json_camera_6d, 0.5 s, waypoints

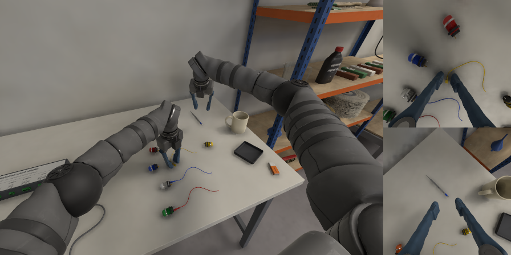R 52 -107 853, 7 50 86, 98 12 -15, 44. L -80 149 738, 0 77 64, 68 -47 56, 19. Camera 589, 0 -78 -62
{"right": {"position": [0.052, -0.107, 0.853], "rotation": [0.176, -0.857, 0.485, 0.982, 0.118, -0.149], "gripper": 0.044}, "left": {"position": [-0.080, 0.149, 0.738], "rotation": [-0.732, -0.430, 0.528, 0.681, -0.468, 0.563], "gripper": 0.019}}

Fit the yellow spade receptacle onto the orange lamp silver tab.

{"right": {"position": [0.052, -0.107, 0.854], "rotation": [0.177, -0.856, 0.485, 0.982, 0.118, -0.149], "gripper": 0.044}, "left": {"position": [-0.079, 0.153, 0.740], "rotation": [-0.733, -0.425, 0.531, 0.680, -0.473, 0.560], "gripper": 0.000}}
